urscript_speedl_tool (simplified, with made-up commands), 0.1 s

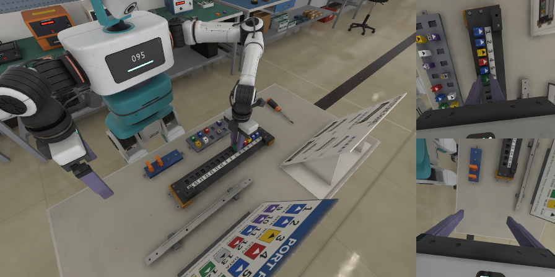R -298 431 247, 0 100 0, 61 0 -79, 128. L 109 616 482, 0 100 0, 62 0 -79, 21. Base. Camera 679, -1 76 65, 100 1 0

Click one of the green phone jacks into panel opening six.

right: speedl(in_tool([0.000, 0.000, 0.000, 0.00, 0.00, 0.00]), a=5)
right: rq_move(0)
left: speedl(in_tool([-0.001, 0.000, 0.045, 0.00, 0.00, 0.00]), a=5)
left: rq_move(255)
set_base([0.000, 0.000, 0.00])
